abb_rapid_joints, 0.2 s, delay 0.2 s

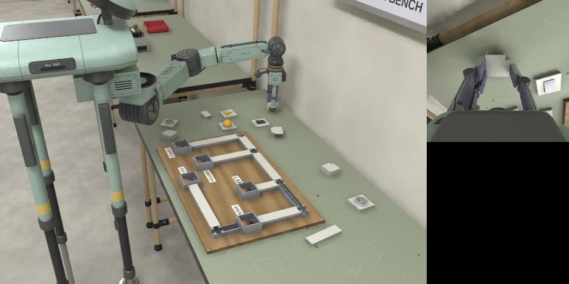R joints -52 96 82 70 -93 -99 0, 823 175 45, 0 0 -100, -33 -95 0, 43. Torso joints 611. Base. Camera 50 -1383 876, 26 81 -52, 95 -31 0
MoveAbsJ [-51.6,96.1,82.5,70.1,-93.3,-99.0,-0.1], vmax, fine, tool0;
g_MoveTo 43.4;
Set_torso [610.6];
Set_base [0.0,0.0,0.0];

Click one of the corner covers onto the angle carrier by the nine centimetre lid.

MoveAbsJ [-56.9,98.0,78.8,87.6,-97.5,-101.6,4.5], vmax, fine, tool0;
g_MoveTo 33.8;
Set_torso [611.7];
Set_base [-0.2,-0.2,0.0];
